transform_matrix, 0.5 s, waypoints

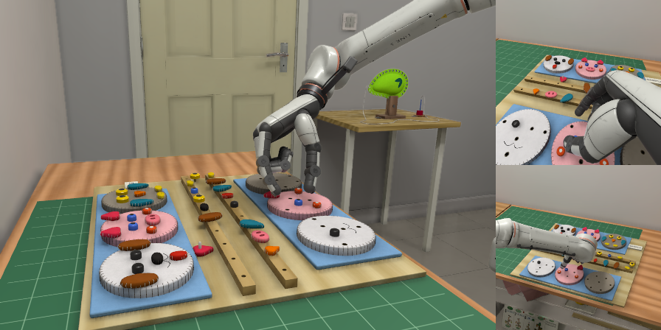R 593 -203 75, 3 51 -86, 100 -7 -1, 27, tips 21 33 177, 22 100 178, 8 62 106, -14 57 94, -30 55 84. Base. Camera 909 497 321, -30 -92 -26, -95 31 1
matrix: 0.063 0.998 0.026 0.593 0.855 -0.068 0.514 -0.203 0.515 -0.010 -0.857 0.075; gripper: 0.027; thumb: 0.021 0.033 0.177; index: 0.022 0.100 0.178; middle: 0.008 0.062 0.106; ring: -0.014 0.057 0.094; little: -0.030 0.055 0.084
base: 0.000 0.000 0.000

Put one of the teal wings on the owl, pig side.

matrix: 0.486 0.869 0.094 0.661 0.862 -0.494 0.113 -0.164 0.145 0.026 -0.989 0.081; thumb: 0.021 0.032 0.177; index: 0.022 0.101 0.178; middle: 0.009 0.062 0.106
